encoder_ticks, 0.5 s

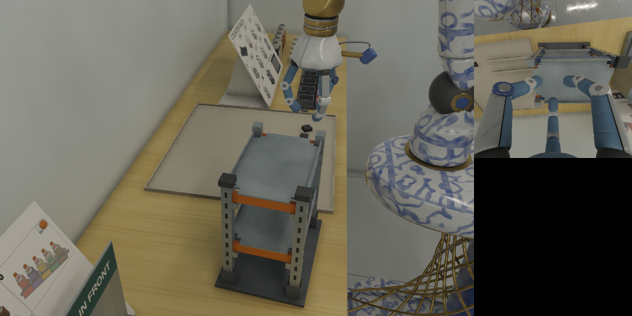R joints -7 9 35 93 -6 80 -11, 382 249 353, 1 0 -100, 59 81 0, 40, tips 0 -28 146, 24 14 147, -24 14 147. Torso joints 588. Base. Camera 366 1041 749, 17 -82 -55, -98 -20 0
1966,2152,2448,3104,1982,2953,1923,40,0,-28,146,24,14,147,-24,14,147,588,0,0,2048

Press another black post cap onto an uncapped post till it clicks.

2110,2020,2328,3233,2053,2938,1781,40,0,-28,146,24,14,146,-24,14,147,588,0,0,2048
